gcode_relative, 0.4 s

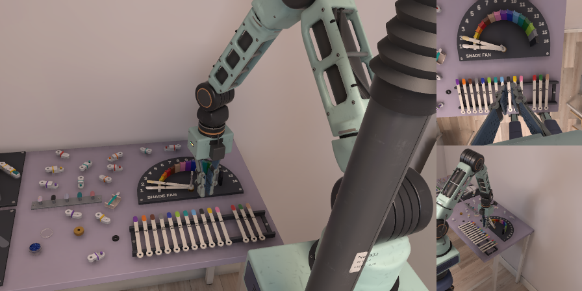R 458 142 889, 0 0 -100, 20 -98 0, 11. Base. Camera -345 382 1626, 77 -25 -58, -25 -96 9

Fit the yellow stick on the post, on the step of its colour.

G91 G1 X-32.6 Y-16.8 Z-45.8 A-0.1 B-0.1 C-10.0 S10.9
